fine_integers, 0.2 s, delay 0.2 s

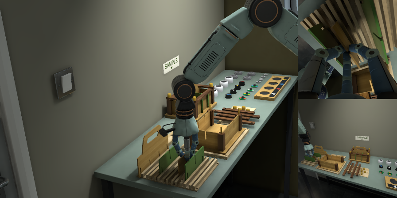R 462 207 70, 0 0 -100, 40 -92 0, 5, tips 0 -11 147, 11 6 148, -7 3 148. Base. Camera 14 1422 772, 40 -85 -35, -91 -40 -8
46228,20709,6982,30718,6456,-27,488,0,-1110,14703,1092,602,14756,-715,296,14798,0,0,0

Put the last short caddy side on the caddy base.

46232,20712,7012,30718,6454,-28,575,0,560,13783,-1229,-684,13235,1129,-641,13332,3,3,0
